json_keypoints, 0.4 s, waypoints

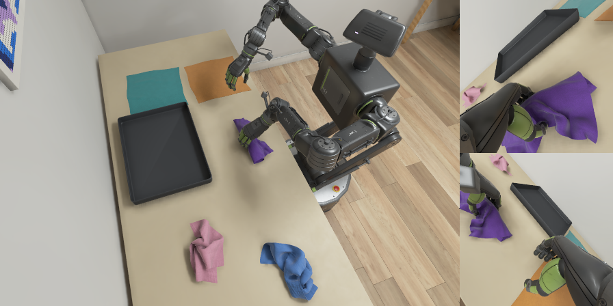R 425 -251 889, -1 1 -100, 94 34 0, 54, tips 15 13 124, 21 82 125, 4 82 125, -13 82 122, -27 84 109. L 460 -5 795, -1 -1 -100, -100 0 1, 46, tips 16 -20 124, 21 -80 125, 4 -82 125, -13 -81 122, -28 -82 110. Base. Camera 788 638 1835, -18 -49 -85, -94 33 0
{"right": {"points": [426.1, -252.8, 1009.3, 390.4, -264.0, 889.4, 460.0, -238.7, 889.3], "thumb": [15.0, 12.6, 124.5], "index": [21.0, 81.5, 125.3], "middle": [4.0, 81.7, 125.5], "ring": [-12.5, 81.9, 121.9], "little": [-27.3, 84.0, 109.2]}, "left": {"points": [461.7, -3.1, 914.9, 427.1, -4.5, 795.4, 492.9, -4.5, 794.4], "thumb": [15.8, -20.2, 123.7], "index": [20.8, -80.2, 125.3], "middle": [4.0, -81.9, 125.0], "ring": [-12.7, -81.0, 121.8], "little": [-27.6, -82.3, 109.5]}, "base": [0.0, 0.0, 0.000]}

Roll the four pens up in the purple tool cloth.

{"right": {"points": [426.1, -253.0, 1009.3, 390.3, -264.1, 889.4, 460.1, -238.8, 889.3], "thumb": [15.2, 12.3, 124.5], "index": [20.3, 81.2, 125.3], "middle": [4.0, 82.0, 125.4], "ring": [-12.6, 82.2, 121.9], "little": [-27.4, 84.3, 109.1]}, "left": {"points": [460.6, -3.2, 913.9, 435.4, -4.7, 794.3, 481.6, -4.7, 793.5], "thumb": [15.5, -31.0, 121.8], "index": [20.8, -70.3, 124.4], "middle": [4.0, -72.4, 124.1], "ring": [-12.7, -71.7, 121.9], "little": [-27.6, -74.0, 109.5]}, "base": [-0.2, 0.0, 0.000]}
